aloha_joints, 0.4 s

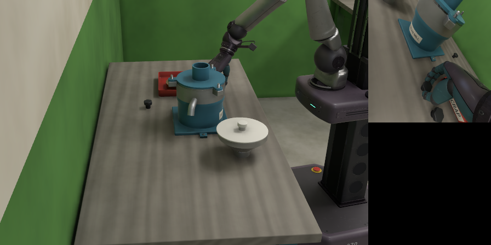R joints -3 25 -43 118 72 53 -116, 447 -123 31, -1 0 -100, 87 49 0, 24, tips 15 25 124, 23 63 126, 6 63 125, -10 40 59, -21 40 54. Torso joints 490. Base. Camera 996 1455 784, -22 -85 -48, -97 25 0
[-0.053, 0.435, -0.743, 2.059, 1.256, 0.919, -2.024, 0.25, 0.015, 0.025, 0.124, 0.023, 0.063, 0.126, 0.006, 0.063, 0.125, -0.010, 0.040, 0.059, -0.021, 0.040, 0.054, 0.490, 0.000, 0.000, 0.000]

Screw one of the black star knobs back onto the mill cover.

[-0.145, 0.295, -0.820, 1.955, 1.018, 1.042, -1.843, 0.09, 0.017, 0.047, 0.118, 0.022, 0.052, 0.122, 0.006, 0.052, 0.121, -0.010, 0.041, 0.057, -0.021, 0.041, 0.051, 0.490, 0.000, 0.000, 0.000]
